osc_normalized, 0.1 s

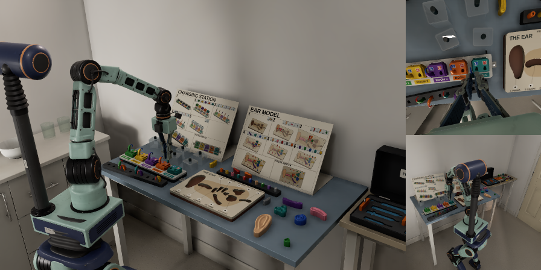R 434 -112 106, 0 0 -100, -12 -99 0, 8. Base. Camera -1003 -1048 935, 81 42 -40, 44 -90 -5

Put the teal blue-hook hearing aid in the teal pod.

[0.001, -0.021, -0.025, 0.005, 0.002, -0.059, 1.00, 0.000, 0.000, 0.000]
